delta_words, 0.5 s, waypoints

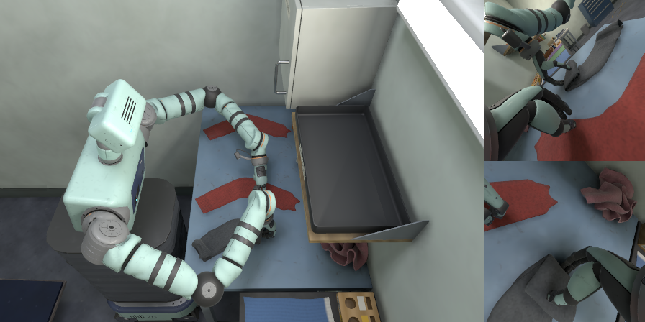R 32 1042 537, -51 85 10, 83 52 -17, 45, tips 13 11 104, 18 69 105, 3 68 105. L 45 1033 689, 3 99 -14, -20 15 97, 9, tips 13 -29 104, 18 -50 105, 3 -50 105. Base. Camera 1072, -2 77 63, 100 2 0

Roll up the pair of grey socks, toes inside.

R left 3 down 4 away 1 tipright 1 close 15t500507500i500491500m500491500 L open 1t500500500i500500500 B500500500
